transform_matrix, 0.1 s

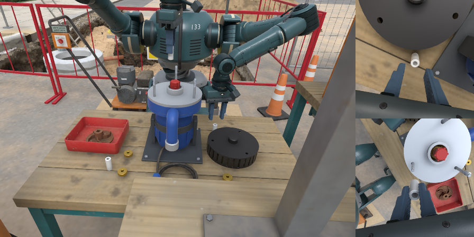R 357 -26 1057, -1 -1 -100, 98 -20 0, 16. L 353 155 803, -1 -1 -100, 24 -97 1, 35. Base. Camera 1110 24 1260, -85 -2 -53, -4 100 3
right matrix: 0.201 0.980 -0.005 0.357 0.979 -0.201 -0.009 -0.026 -0.010 -0.003 -1.000 1.057; gripper: 0.016
left matrix: 0.971 0.237 -0.005 0.353 0.237 -0.971 -0.007 0.155 -0.007 0.006 -1.000 0.803; gripper: 0.035
base: 0.000 0.000 0.000

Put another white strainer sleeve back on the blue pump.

right matrix: 0.252 0.968 0.003 0.362 0.968 -0.252 -0.009 -0.006 -0.008 0.005 -1.000 1.047; gripper: 0.000
left matrix: 0.967 0.254 -0.005 0.353 0.254 -0.967 -0.007 0.156 -0.007 0.006 -1.000 0.800
